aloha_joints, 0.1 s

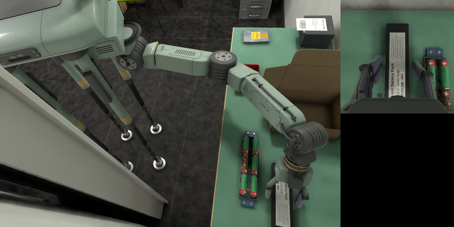R joints 21 88 73 55 -93 -81 34, 646 -592 27, -14 -41 -90, -95 32 0, 76. Torso joints 585. Base. Camera 405 -679 813, -8 50 -86, 98 -12 -17
[0.367, 1.531, 1.279, 0.953, -1.622, -1.410, 0.601, 0.64, 0.585, 0.000, 0.000, 0.000]

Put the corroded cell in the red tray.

[0.361, 1.553, 1.265, 0.969, -1.623, -1.434, 0.583, 0.64, 0.586, 0.000, 0.000, 0.000]
